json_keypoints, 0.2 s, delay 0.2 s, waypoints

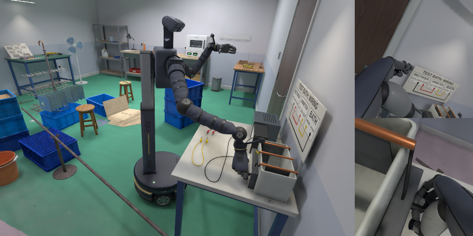R 378 -762 35, 46 9 -88, -50 -80 -34, 0, tips 13 36 105, 18 57 108, 7 45 63, -10 43 56, -21 41 51. L 521 44 554, -16 -95 -26, -93 24 -28, 96, tips 15 12 123, 21 -106 124, 4 -106 125, -13 -107 122, -28 -104 102. Base. Camera -120 -1410 699, 16 88 -44, 99 -16 4
{"right": {"points": [323.0, -772.1, 140.9, 383.3, -753.4, 38.3, 373.1, -769.7, 31.4], "thumb": [13.0, 35.7, 104.9], "index": [18.4, 57.1, 107.9], "middle": [6.6, 45.0, 62.6], "ring": [-9.9, 43.2, 56.2], "little": [-21.5, 41.5, 50.8]}, "left": {"points": [540.9, 158.1, 585.7, 467.2, 57.7, 538.1, 575.3, 30.3, 570.0], "thumb": [15.0, 12.0, 123.1], "index": [21.1, -105.6, 124.2], "middle": [4.0, -106.2, 125.3], "ring": [-12.6, -106.9, 121.5], "little": [-28.1, -104.4, 102.2]}, "base": [0.0, 0.0, 0.000]}

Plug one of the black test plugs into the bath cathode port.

{"right": {"points": [323.1, -772.3, 140.4, 383.6, -753.4, 38.0, 373.8, -769.4, 31.2], "thumb": [20.7, 57.0, 92.0], "index": [23.5, 35.3, 92.1], "middle": [6.6, 45.0, 62.5], "ring": [-10.0, 42.4, 56.9], "little": [-21.1, 41.5, 50.7]}, "left": {"points": [542.8, 156.8, 585.0, 469.1, 56.4, 537.4, 577.3, 29.0, 569.1]}, "base": [0.0, 0.0, -0.001]}
